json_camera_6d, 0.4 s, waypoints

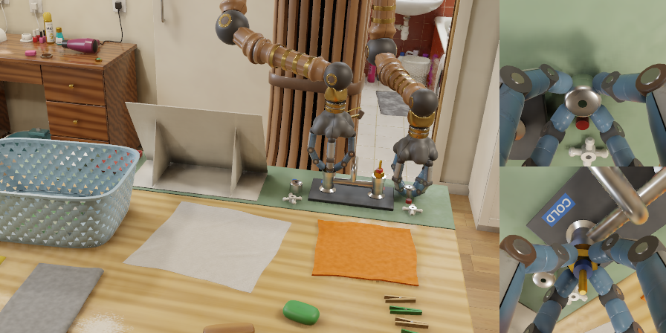R 244 -5 1836, -3 90 44, -17 43 -88, 21, tips 0 -21 177, 22 -1 178, 3 20 178, -21 1 178. L 496 67 1865, -3 90 44, 84 -22 50, 34, tips 0 28 179, 28 0 179, 1 -25 179, -25 0 178. Base. Camera 899, 2 -90 -44
{"right": {"position": [0.244, -0.005, 1.836], "rotation": [0.984, 0.102, -0.144, -0.175, 0.434, -0.884], "gripper": 0.021, "thumb": [0.000, -0.021, 0.177], "index": [0.022, -0.001, 0.178], "middle": [0.003, 0.020, 0.178], "ring": [-0.021, 0.001, 0.178]}, "left": {"position": [0.496, 0.067, 1.865], "rotation": [-0.549, -0.385, 0.742, 0.835, -0.223, 0.503], "gripper": 0.034, "thumb": [0.000, 0.028, 0.179], "index": [0.028, 0.000, 0.179], "middle": [0.001, -0.025, 0.179], "ring": [-0.025, 0.000, 0.178]}, "base": [0.000, 0.000, 0.000]}

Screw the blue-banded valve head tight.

{"right": {"position": [0.245, -0.007, 1.835], "rotation": [0.755, 0.306, -0.580, -0.655, 0.324, -0.683], "gripper": 0.005, "thumb": [0.000, 0.005, 0.160], "index": [-0.016, 0.003, 0.150], "middle": [-0.006, -0.019, 0.150], "ring": [0.017, -0.003, 0.151]}, "left": {"position": [0.496, 0.067, 1.864], "rotation": [-0.537, -0.385, 0.750, 0.843, -0.222, 0.490], "gripper": 0.019, "thumb": [0.002, 0.016, 0.173], "index": [0.012, -0.002, 0.171], "middle": [-0.001, -0.006, 0.169], "ring": [-0.004, 0.000, 0.167]}, "base": [0.000, 0.000, 0.000]}
